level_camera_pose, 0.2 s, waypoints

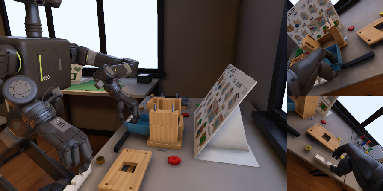R -186 307 425, 0 100 0, 98 0 -21, 27, tips 15 26 124, 24 68 125, 6 68 125, -10 40 66, -21 39 60. L -71 327 726, -2 99 -10, -98 -1 17, 19, tips 6 -25 124, 22 -57 123, 6 -60 123, -10 -42 56, -22 -42 51. Base. Camera 377, -1 28 96, 100 2 0
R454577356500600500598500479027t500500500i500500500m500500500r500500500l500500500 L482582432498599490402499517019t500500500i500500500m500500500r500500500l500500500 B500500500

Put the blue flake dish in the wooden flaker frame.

R454577356500600500598500479028t499500500 L483582431498599490401499515005t511469491i499508497m499513494
